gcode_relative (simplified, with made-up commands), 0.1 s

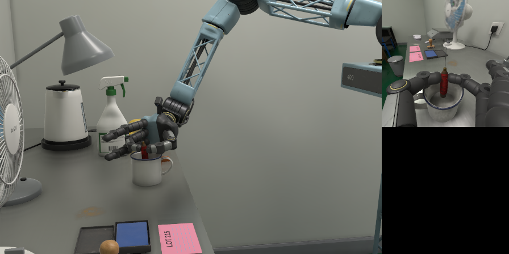R 820 45 99, 41 89 -19, 91 -42 -1, 11, tips 0 -20 158, 30 100 174, 0 14 160, -30 103 172. Camera 845 1129 412, -14 -96 -23, -99 14 0

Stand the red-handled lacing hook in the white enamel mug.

G91 G1 X0.9 Y-0.1 Z-0.6 A0.0 B0.0 C0.0 S7.1
M100 (thumb) 0.0 -1.0 1.0
M100 (middle) 0.0 3.0 2.0
